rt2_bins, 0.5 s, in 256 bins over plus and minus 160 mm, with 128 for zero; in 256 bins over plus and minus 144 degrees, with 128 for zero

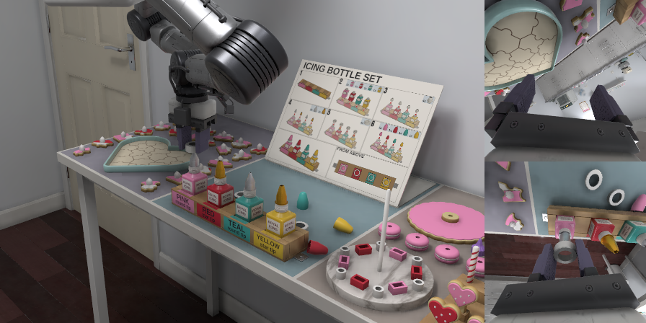R 186 -80 153, 0 0 -100, 89 -45 0, 35. L 114 180 140, -50 -59 -64, 18 -79 59, 94. Base. Camera 363 -1196 570, -6 92 -38, 100 6 0

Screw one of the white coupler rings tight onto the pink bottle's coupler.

0 127 129 105 128 128 128 184 128 128 128 128 128 128 0 128 128 128
